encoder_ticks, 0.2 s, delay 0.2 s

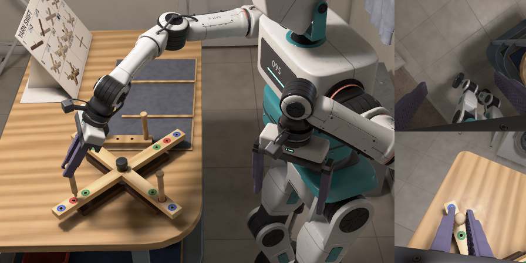R joints 99 0 -100 46 -102 70 -126, 717 -36 172, 52 -4 -85, -8 -100 0, 21. L joints 169 73 -132 111 -60 115 -102, 310 391 321, 0 0 -100, 67 -74 0, 128. Torso joints 380. Base. Camera 789 1193 1287, -25 -72 -65, -94 35 -3
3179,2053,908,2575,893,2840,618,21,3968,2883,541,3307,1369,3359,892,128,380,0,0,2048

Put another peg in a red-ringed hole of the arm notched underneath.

3170,2035,909,2538,892,2825,590,0,3968,2884,541,3306,1369,3359,892,128,380,0,0,2048
